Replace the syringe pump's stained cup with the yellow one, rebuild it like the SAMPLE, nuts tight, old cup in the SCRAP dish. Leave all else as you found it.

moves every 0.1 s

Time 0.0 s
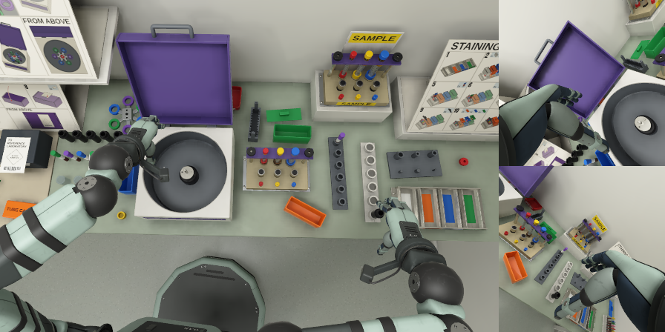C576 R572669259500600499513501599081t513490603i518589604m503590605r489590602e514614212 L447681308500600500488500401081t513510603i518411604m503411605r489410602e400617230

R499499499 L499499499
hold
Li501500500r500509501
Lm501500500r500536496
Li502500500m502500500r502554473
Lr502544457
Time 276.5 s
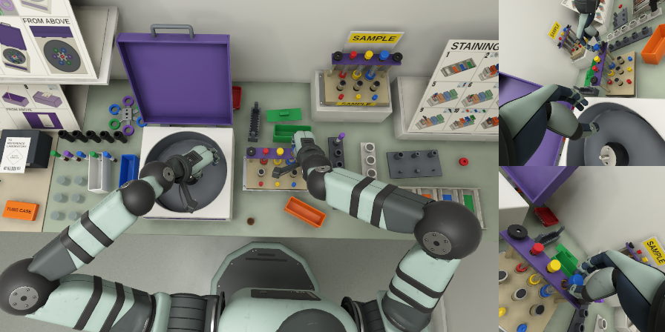C576 R536716315497600501501499600017t513524605i519552606m505554605r492535548e580627255 L474704299501600500435501424034t513484604i520437605m505437606r492466555e410642231

R501512498
R501505499
R501501499
hold
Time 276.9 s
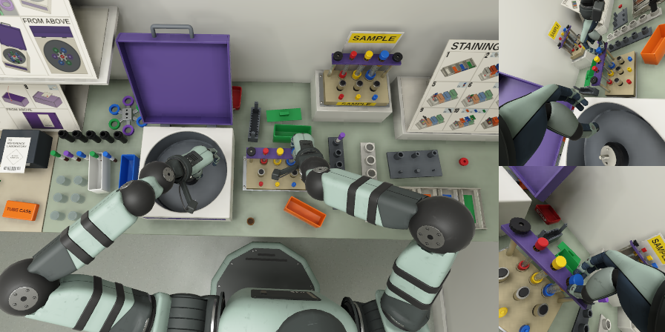C576 R536720315497600501501499600017t513524605i519552606m505554605r492535548e579628257 L474704299501600500435501424034t513484604i520437605m505437606r492466555e410642231

hold
R501501499500501500500t500505499i500497500m500499500 Lt500501500
Rt500499500i500500501m500499500
Ri500501500m500501500
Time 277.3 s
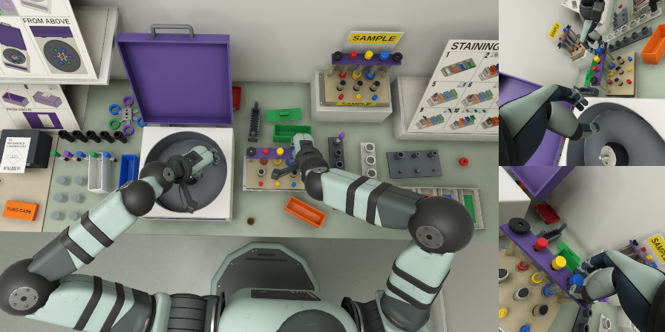C576 R536720315497600502502499600019t513523605i520553607m505554606r492535548e579628257 L474704299501600500435501424035t513485604i520437605m505437606r492466555e410642231

Rt500499500
Rt500499500i500501499m500502500
Ri500502500
Rt500495500i499506500m500505500
Rt500494500i500508500m500507500r500499503
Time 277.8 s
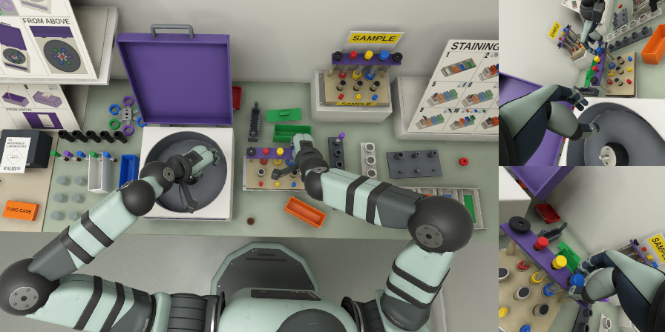C576 R536720315497600501502499600023t513521605i520556606m505557605r492535548e579628257 L474704299501600500435501424035t513485604i520437605m505437606r492466555e410642231

Rt500496500m500505500r500499505
Ri501503500
R501499499r500500504
hold
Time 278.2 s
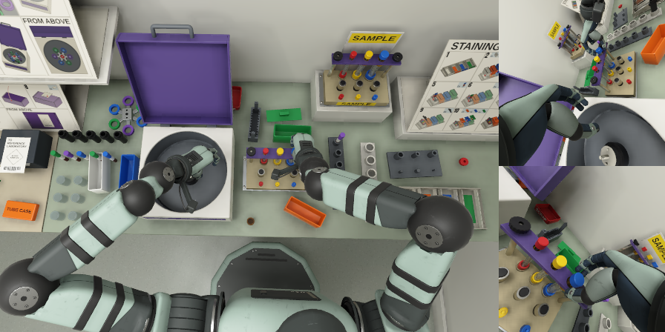C576 R536720315497600501502499600033t513517605i520562606m505562606r492534553e579628257 L474704299501600500435501424035t513485604i520437605m505437606r492466555e410642231

R501495499
R501488499r500500501
R502481498
R502474498500499500500
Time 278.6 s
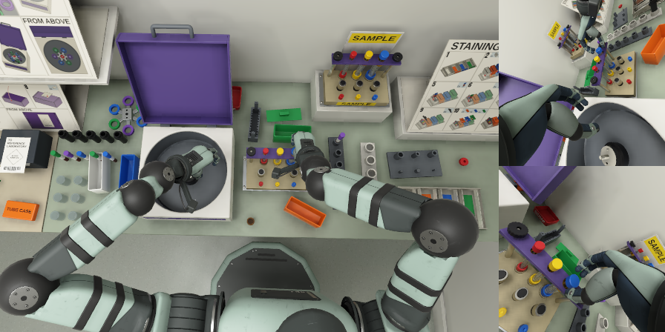C576 R536715315497600501502499600033t513517605i520562606m505562606r492534555e580626254 L474704299501600500435501424035t513485604i520437605m505437606r492466555e410642231

R507473494500498500500 L505500498500497501500
R517477487500496500500 L511501496500494501500e505498509
R529481479500493499500 L521496494498488502500e513492515
R538483474499490499500 L530486493496481503500e529475518
